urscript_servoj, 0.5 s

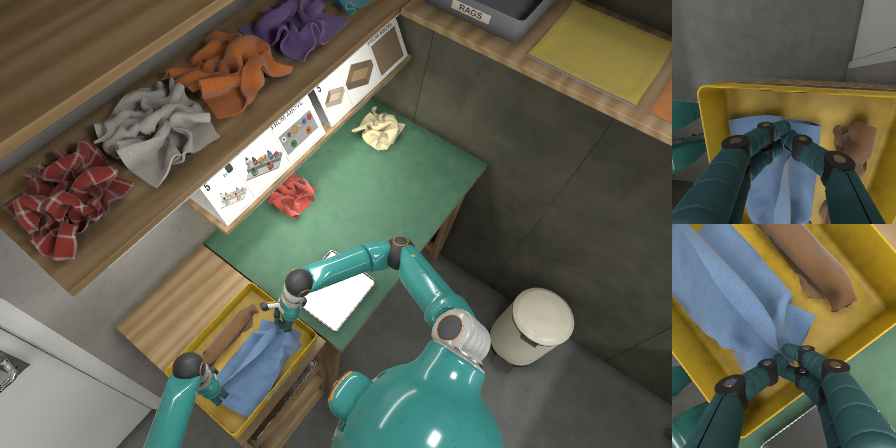R joints 61 43 -49 106 -113 85 -78, 458 -76 73, 13 26 -96, 81 -58 -5, 0, tips 0 -4 145, 12 6 149, -12 0 145. L joints 85 57 -79 97 -87 81 57, 461 186 81, -9 0 -100, 100 0 -9, 0, tips 0 6 146, 12 -1 147, -12 -2 147. Torso joints 477. Base. Camera 63 197 1422, 31 -41 -86, -78 -62 1
servoj([1.0673, 0.7568, -0.8623, 1.8544, -1.9672, 1.4748, -1.3692]) # right
rq_move(255) # right
set_thumb([0.000, -0.004, 0.145]) # right
set_index([0.012, 0.006, 0.149]) # right
set_middle([-0.012, 0.000, 0.145]) # right
servoj([1.4783, 0.9900, -1.3856, 1.6858, -1.5263, 1.4062, 0.9941]) # left
rq_move(255) # left
set_thumb([0.000, 0.006, 0.146]) # left
set_index([0.012, -0.001, 0.147]) # left
set_middle([-0.012, -0.002, 0.147]) # left
set_torso([0.477])
set_base([0.000, 0.000, 0.0000])

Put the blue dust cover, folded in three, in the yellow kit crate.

servoj([1.1196, 0.6983, -0.9108, 1.7179, -1.9785, 1.4984, -1.4172]) # right
set_thumb([0.000, 0.014, 0.136]) # right
set_index([0.012, -0.013, 0.139]) # right
set_middle([-0.012, -0.009, 0.140]) # right
servoj([1.4712, 0.8829, -1.3953, 1.4554, -1.4786, 1.4515, 0.8598]) # left
rq_move(254) # left
set_thumb([0.000, -0.013, 0.136]) # left
set_index([0.012, 0.013, 0.140]) # left
set_middle([-0.012, 0.013, 0.139]) # left
set_base([0.000, 0.000, -0.0001])
